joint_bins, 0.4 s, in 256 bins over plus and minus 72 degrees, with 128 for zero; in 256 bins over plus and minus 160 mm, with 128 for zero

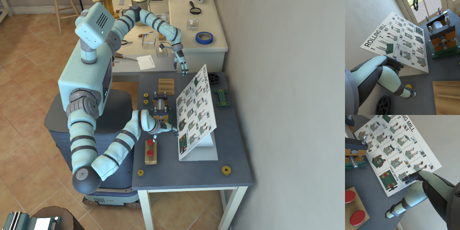R joints 36 86 -19 142 90 -79 66, 399 -233 177, 0 0 -100, 91 41 0, 81, tips 13 -10 103, 18 89 104, 3 90 105. L joints 48 90 -40 118 121 -55 0, 449 252 158, -7 -11 -99, -62 78 -4, 67, tips 13 -1 104, 17 -80 105, 4 -81 105. Torso joints 206. Base. Camera 466 -917 1113, -3 66 -75, 100 5 0

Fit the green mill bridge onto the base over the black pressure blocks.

128 128 128 128 128 128 128 255 128 128 128 128 128 128 128 128 128 139 102 119 84 125 120 135 164 128 119 128 128 132 128 128 131 128 128 128 128 128
